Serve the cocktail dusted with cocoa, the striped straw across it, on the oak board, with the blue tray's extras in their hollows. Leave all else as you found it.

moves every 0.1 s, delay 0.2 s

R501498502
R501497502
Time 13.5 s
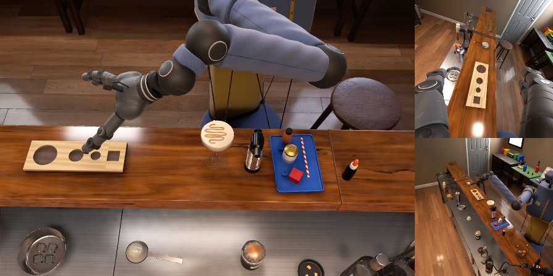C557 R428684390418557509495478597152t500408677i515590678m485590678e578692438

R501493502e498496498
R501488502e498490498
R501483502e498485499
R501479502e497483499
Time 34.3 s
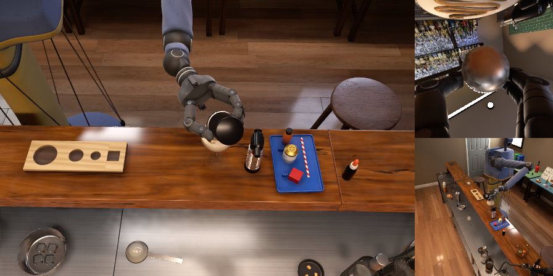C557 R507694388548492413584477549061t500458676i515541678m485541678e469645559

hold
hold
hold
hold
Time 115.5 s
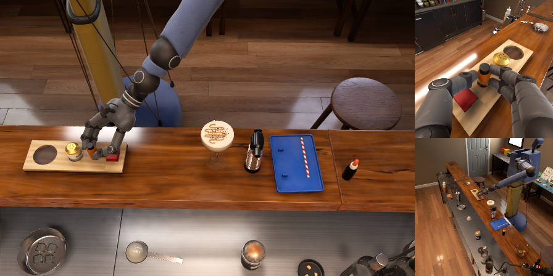C557 R413745400438559449437500577021t500477677i515520679m485521678e529631512

Rt500505499i500495499m500497499
Rt500499500i500499500m500499500
Rt500498500i500501500m500501500
Rt500498500i500503500m500503500
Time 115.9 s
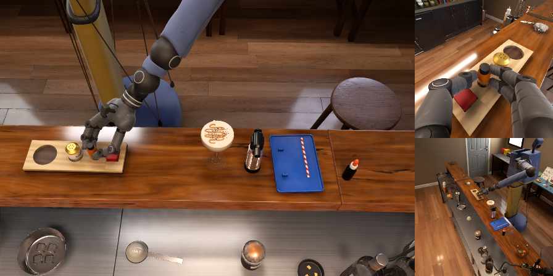C557 R413745400438559449437500577022t500477677i515520679m485521678e529631512

Rt500497500i500504500m500505500
Rt500495499i500508499m500507500
Ri500506499m500505500
hold
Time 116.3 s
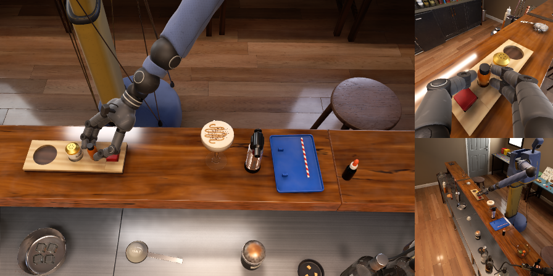C557 R413745400438559449437500577028t500473677i515524679m485525678e529631512

Rt500499500
hold
hold
hold
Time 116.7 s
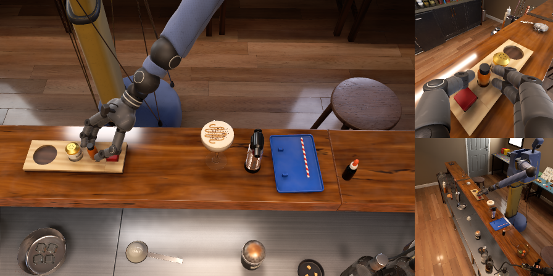C557 R413745400438559449437500577036t500470676i515529678m485528678e529631512

hold
hold
R498498501
Re497500495
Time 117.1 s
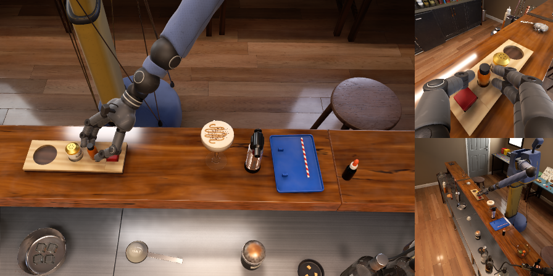C557 R413745400438559449437500577037t500470676i515529678m485528678e529631512

R498499501
hold
hold
R499490502
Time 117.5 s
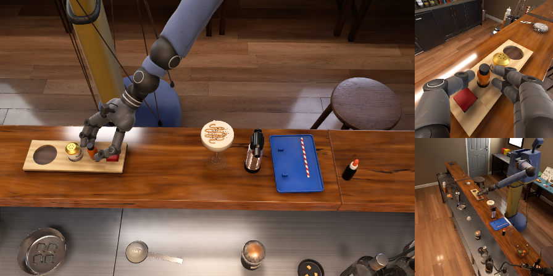C557 R413745400438559449437500577037t500470676i515529678m485528678e528631511

R500481502
R503474503499498500500
R507470505500496500500t500495500i500505500m500505500
R516468508500492499500t500487500i500513500m500514500e504479521
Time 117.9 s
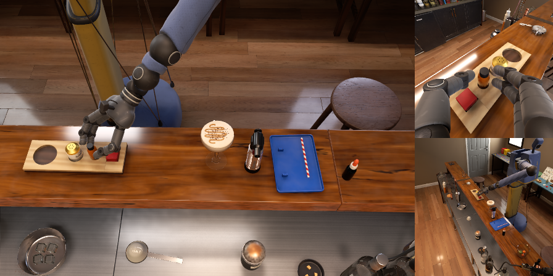C557 R413740401438559449436500577037t500470676i515529678m485528678e528628513

R526467511501487499500t500479500i500521500m500521500e505475528
R536466515501483499500t500475500i500525500m500525500e507473537
R544466517501480499500t500473500i500527500m500527500e506470541
R548467517501478499500t500480500i500520500m500521500e502469540
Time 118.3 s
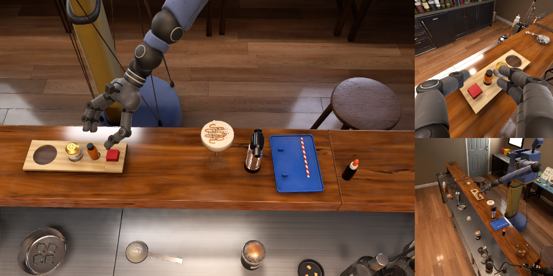C557 R423727404447560440425500566068t500454677i515544678m485544678e531619524

R550469516501478500500e499469539
R552471514501479500500
R554473512501479499500
R554475510500478499500e491472527
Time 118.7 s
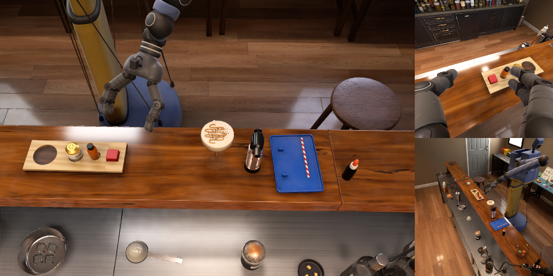C557 R445713410469562428408500540114t500431677i515567679m485568678e532604543

R555478509500477500500e488472520
R557482507500476500500e488476512
R557488505499474499500e488479502
R555495502498474499500e486482489
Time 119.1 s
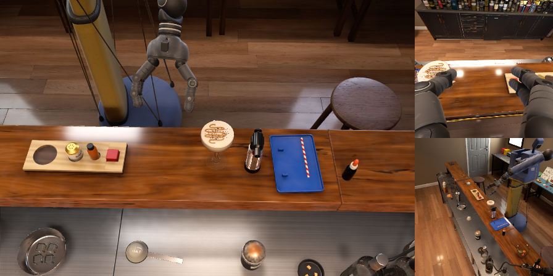C557 R470703413494562422400499508116t500430677i515568678m485568678e529591557

R550502499498476499500e486486478
R539509495499481499500e490496471
R526514492500487498500
R515515491500493498500
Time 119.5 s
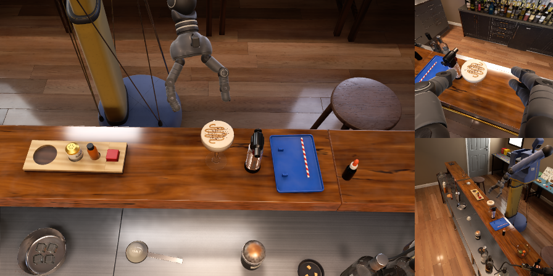C557 R495702413522560423404499472116t500430677i515568678m485569678e524583557

R506513493500497499500
R501508497
hold
hold
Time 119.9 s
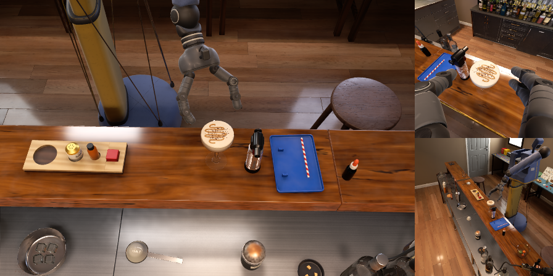C557 R501709409529560425407500464116t500430677i515568678m485569678e523585549

hold
hold
hold
hold
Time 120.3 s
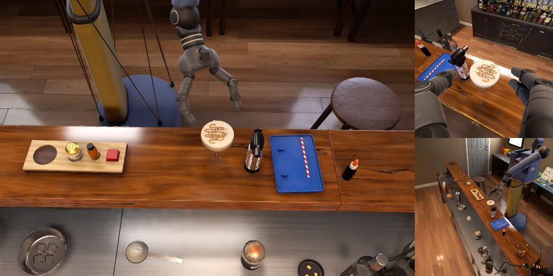C557 R501709409529560425407500464116t500430677i515568678m485569678e523586548

R498498500
hold
R498498501
hold
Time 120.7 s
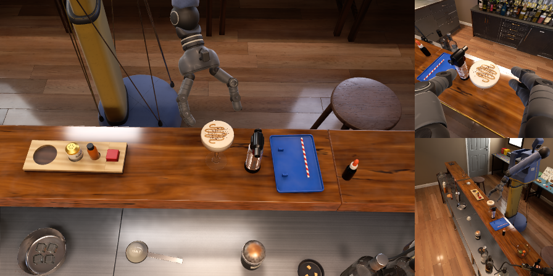C557 R501709409529560425407500464116t500430677i515568678m485569678e523586547

hold
hold
hold
hold
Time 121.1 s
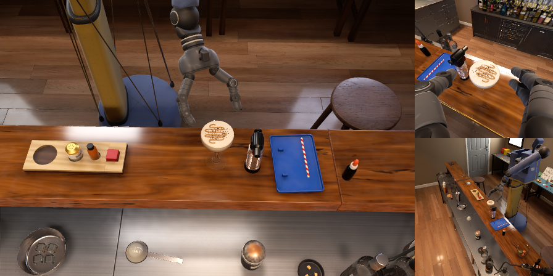C557 R501709409529560425407500464116t500430677i515568678m485569678e523586547

hold
hold
R498498502
hold
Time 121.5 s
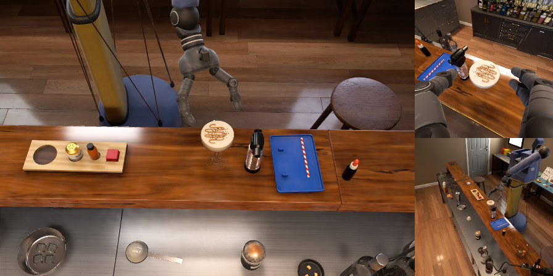C557 R501709409529560425407500464116t500430677i515568678m485569678e523586547

hold
hold
R500504496
R501512491e506515485
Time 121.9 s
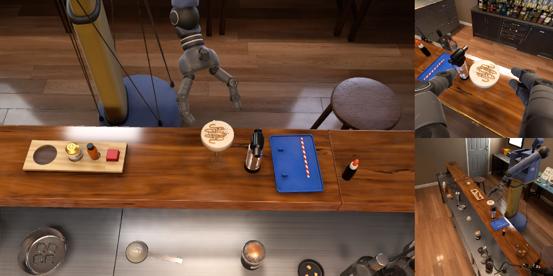C557 R501709409529560425407500464116t500430677i515568678m485569678e523586547

R503519488e507520480
R503523487e508523479
R502521489e507522482
R501518492499500500500e506519484
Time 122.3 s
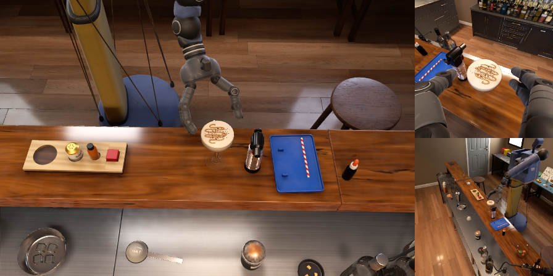C557 R502715405529560425407500464116t500430677i515568678m485569678e524590543

R501513495
R500511497
R499506499
R499501500
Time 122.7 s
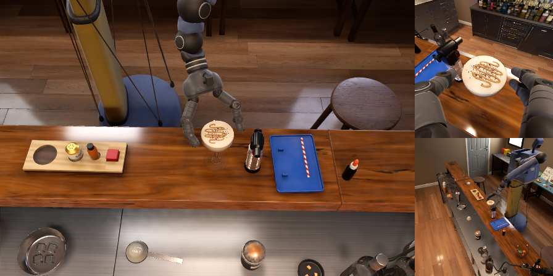C557 R504724401529559425407500464116t500430677i515568678m485569678e527597537

hold
hold
R499498501
hold
